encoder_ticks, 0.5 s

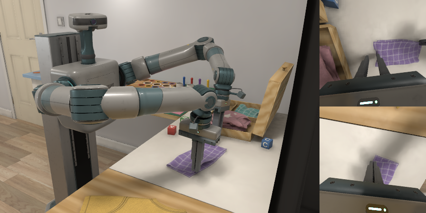R joints 105 26 -103 87 -72 84 -32, 645 -117 28, -7 5 -100, -100 0 7, 2. L joints 112 34 -114 98 -66 65 57, 624 125 31, 1 -24 -97, 1 -97 24, 30. Torso joints 466. Base. Camera 980 -897 549, -49 80 -33, 85 52 -1
3238,2347,874,3038,1234,3001,1682,2,3328,2431,752,3166,1303,2789,2695,30,466,0,0,2048

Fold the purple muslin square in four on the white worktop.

3228,2380,896,3055,1247,2975,1667,5,3352,2327,746,3033,1318,2900,2671,30,466,0,0,2048
